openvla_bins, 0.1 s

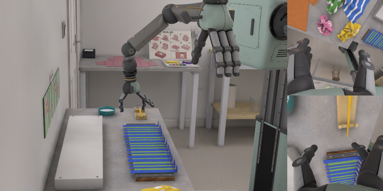R -56 66 2107, 7 96 28, 99 -10 8, 94, tips 0 -59 145, 23 103 129, 0 53 147, -23 103 129. L 166 -78 990, -3 96 27, -40 -26 88, 126, tips 0 76 145, 23 -74 147, 0 -74 147, -23 -74 147. Base. Camera 720, 3 -96 -27

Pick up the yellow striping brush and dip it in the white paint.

134 122 145 128 127 131 159 128 130 128 128 128 128 128 125 126 128 128 128 128 128 128 128 128 128 255 128 128 128 128 128 128 128 128 128 128 128 128 128 128 128
